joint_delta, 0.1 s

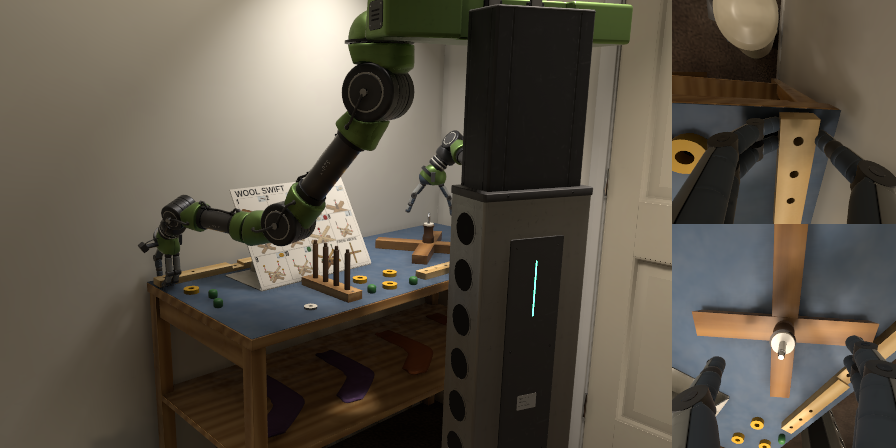R joints 11 42 67 40 -94 116, 720 -271 944, 0 4 -100, -48 -88 -4, 126, tips 0 -75 145, 12 74 147, -12 74 147. L joints 39 32 63 19 -48 154, 626 619 818, 15 6 -99, 93 34 16, 34, tips 0 40 146, 12 -11 147, -12 -11 146. Torso joints 598. Base. Camera -1122 769 1351, 91 -35 -21, -35 -94 0

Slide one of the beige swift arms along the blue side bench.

Rt500500500i500500500m500500501 L540521462541502441485t500472494i500518492m500517492 B500500500
